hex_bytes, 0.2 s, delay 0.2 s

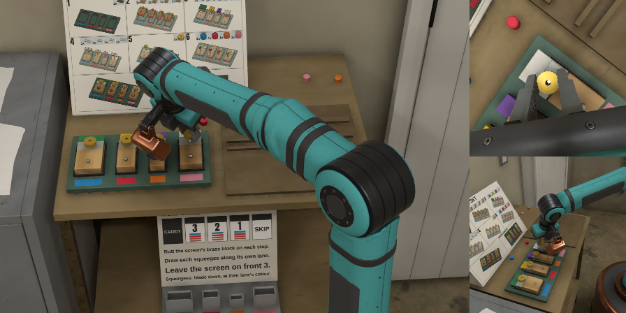R -106 1151 1294, 21 94 28, 80 0 -61, 24. Camera 1211, 0 69 73, 100 1 0

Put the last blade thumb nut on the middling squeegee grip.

7FD7FF804800800800FEF
